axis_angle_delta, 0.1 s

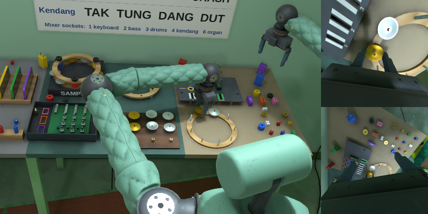R 922 -173 281, 0 0 -100, -68 -73 0, 110. L 793 98 35, 0 0 -100, -86 -51 0, 47. Base. Camera -487 271 1166, 74 1 -67, 10 -99 10

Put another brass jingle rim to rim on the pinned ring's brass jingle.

right rotation: -1.00 -0.03 0.04 0.1
left position: -0.1 0.1 -0.1; gripper: 4.4
base: 0.0 0.0 0.0
